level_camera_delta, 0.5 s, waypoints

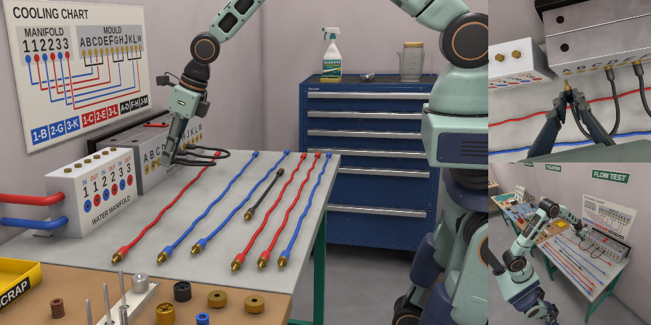R -194 301 1118, -38 92 7, 19 0 98, 16. Base. Camera 398, -1 28 96, 100 3 0

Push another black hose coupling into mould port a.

R489523505501512500484 B500500500
